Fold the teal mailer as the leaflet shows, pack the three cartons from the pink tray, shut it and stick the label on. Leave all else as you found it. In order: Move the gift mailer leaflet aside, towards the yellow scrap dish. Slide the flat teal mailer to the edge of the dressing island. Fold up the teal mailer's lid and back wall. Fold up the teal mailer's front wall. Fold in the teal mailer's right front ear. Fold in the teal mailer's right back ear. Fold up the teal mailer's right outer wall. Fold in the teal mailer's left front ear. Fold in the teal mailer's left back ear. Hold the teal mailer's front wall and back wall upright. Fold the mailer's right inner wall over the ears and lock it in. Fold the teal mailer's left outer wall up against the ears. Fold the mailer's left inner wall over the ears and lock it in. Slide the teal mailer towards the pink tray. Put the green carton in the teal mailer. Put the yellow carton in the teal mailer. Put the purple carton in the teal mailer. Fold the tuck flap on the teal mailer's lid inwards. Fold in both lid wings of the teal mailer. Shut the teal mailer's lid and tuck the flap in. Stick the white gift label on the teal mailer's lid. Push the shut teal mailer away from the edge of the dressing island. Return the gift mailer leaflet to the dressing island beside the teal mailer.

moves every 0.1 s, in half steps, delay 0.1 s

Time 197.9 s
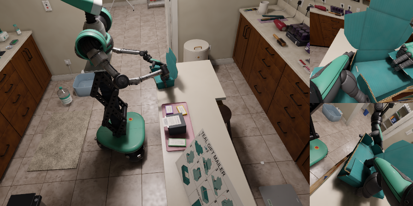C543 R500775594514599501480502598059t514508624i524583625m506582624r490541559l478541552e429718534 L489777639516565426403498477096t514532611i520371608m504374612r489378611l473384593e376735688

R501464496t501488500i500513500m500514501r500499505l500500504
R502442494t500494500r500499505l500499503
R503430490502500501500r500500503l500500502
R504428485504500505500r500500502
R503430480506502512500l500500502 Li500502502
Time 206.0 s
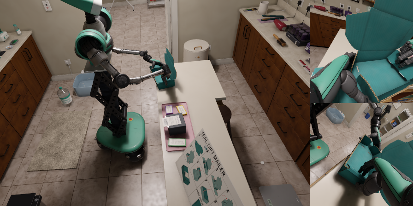C543 R502772591514599503475501597028t514527624i522570627m503570628r490540563l478539557e430717533 L489777638517565426403499478096t514527614i520375612m504379615r489378611l474386595e377735688

Lr498502501
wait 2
R507502498497500500500t501502500i500497500m500496500 Ll497502502
R507496501497498500500t500499500i500499500m500499500
R506492505i500501500m500501500 Lr499503502
R503490510t500499500i500502500m500503500 Lm501502501
R500490510504500501500t500499500i500503500m500503500
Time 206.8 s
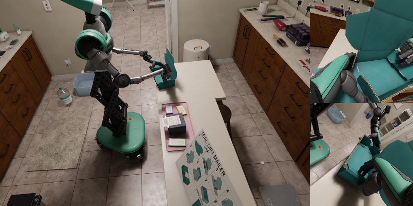C543 R502770592514599502474502596034t514523624i522572627m503571628r490540563l478539557e431716533 L490777638517565426403499477096t514527614i520375612m504379615r489379612l474386595e376735688

R501492508506500502500t500499500i499503500m500503500 Li500504502r498503502
R502496504506500502500t500496499i500507498m501505498r500500501l500500501 L498512496m500502501
Rt501495500i501505498m502503498r500500502 Lt501497502
Rt501496500i502502498m501501498l500500502 Lr498504502
Rt501497500i502498500m502499499
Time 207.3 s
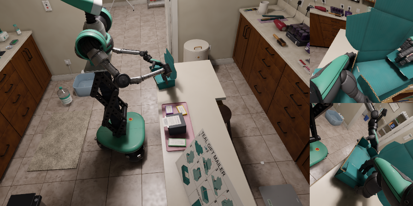C543 R502769593513599505474498596046t515516624i523578625m505575626r490540565l478539558e431716534 L490777639517565426403499477096t514527615i521376612m504380616r489379612l474386595e376735688

Rt501502500i501500500m502498499r500500501 Lm500502501l496502502
Rt501510499i500498500m501496499r500500499l501500500 Lt502496502
Rl501500498 Lt501497501i500502501r498503502l497501501
Ri500498500m500496499r500501498 L498510496498498506500t500499500i500501500m500501500r499501501l499500500
Rt500508499i500497500m500495499r500501498l500500498 L498508496496496505500t500501500i500499500m500499500r500499500l500499499
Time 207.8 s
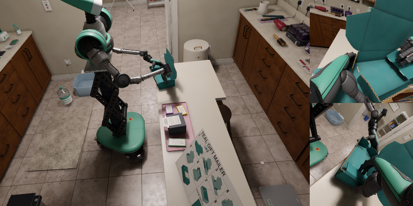C543 R502770593513599505474498596039t515520624i523575625m506573625r490540564l479540558e431716534 L490777638517565426403499477096t514526614i521376612m504380616r489379612l474387596e376735687

Rt500509499i500496500m500494499r500500497l500500498 L500506497498496503500t500502499i500498499m500498499r500498498l500498499
Rt501510498i500496499m500494499r500500497l500500498 L500504497498494503500t501503498i500498498m500498498r500498498l500498498
Rt501511498i500496499r500500497l501501498 L501498496496494505500t501503498i500498498m500497497r500497497l500497497
Rt501508499i500498500r500500497l501501498 L501490496495494506500t502506495i500496496m500494495r500494495l500495496
Rt500504499i500501500m500499500l501501498 L503490492495494506500t503507492i500496496m500493494r499493494l498492491
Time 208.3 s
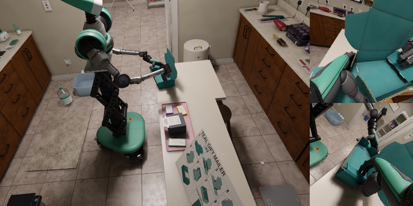C543 R503770592513599505474498596030t515524624i524570625m506568624r490540560l479540554e431716534 L490776638519565426404497472096t511533610i520371608m504374611r489373608l472382591e375735684

Rt500502500r500501498l500501498 L505492491498492506500t505506492i501497496l497491490e501502483
Rt501501500i500502500m500501501r500501500l500500499 L505494491t506504494i501499499m500497498l498495494e502502491
Ri500502501m500502501r500501501l500499501 L504496495i500500501l499496495
Rt502503500r500500502l500499503 Lt506501498i500501501
Rt502503500i500501500r500500503 Lt507501499i500501501l500499499
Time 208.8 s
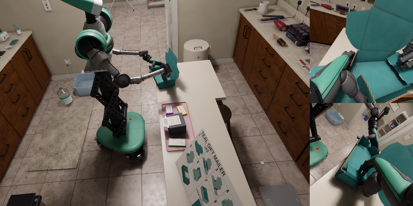C543 R503770592513599505474498596036t514520624i524573625m506569625r490541560l479540554e431716534 L490775637520565426405495470096t513537605i521370607m504370608r488369604l469375583e375736683

Rr500499503l500500503
Rt501503500i500501500 Lt504498502i500502502m500502502r499502502l501502502
Rr500500502l501499502 Lt501492509i500508507m500508507r499507507l502506507
Lt500491509i500503502m500502501r500506505l501505505
Rr500500501 Lt501494505i500502501m500501500r500505504l501504505
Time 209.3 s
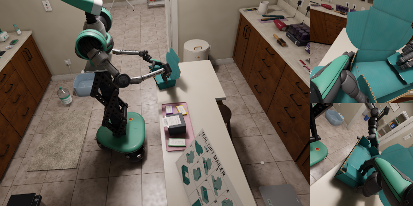C543 R503769592513599505474498596039t514518625i524574625m506570625r490541564l479539558e431716534 L490775637520565426405495470096t512533610i521373610m504374612r487375610l471379588e375736683

L502498497i500502500l499499499
Rr500500501 Lt503497501l499498498
Lt503496503i500503502m500501501r500501501l500501501
Lt503495504r500501501
Lt503494504
Lt503495503r500501501l500501501
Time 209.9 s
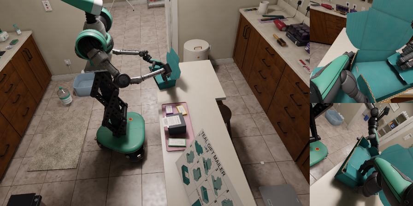C543 R503769593513599505474498596039t514518625i524574625m506570625r490541565l479539558e431716534 L490775637520565426405495470096t512533610i520374610m504374611r488377612l471380589e375736683

hold
Rl500500501 Ll500501501
hold
hold
Li504502503m500502503
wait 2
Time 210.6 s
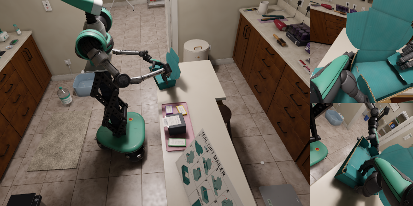C543 R503769593513599505474498596039t514518625i524574625m506570625r490541565l479539559e431716534 L490775637520565426405495470096t512532610i521374611m504375613r488378612l471381590e375736683

Li502504502m500502503
Li501504502m500502503
hold
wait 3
Lm500504504
hold
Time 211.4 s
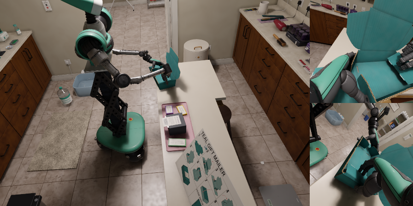C543 R503769592513599505474498596039t514518625i524574625m506570625r490541565l479539559e431716534 L490775637520565426405495470096t512532610i522375611m504378618r488378612l471381590e375736683

hold
Lm501504504
hold
hold
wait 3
L502500494501500496500t501498501i501501500m500503501
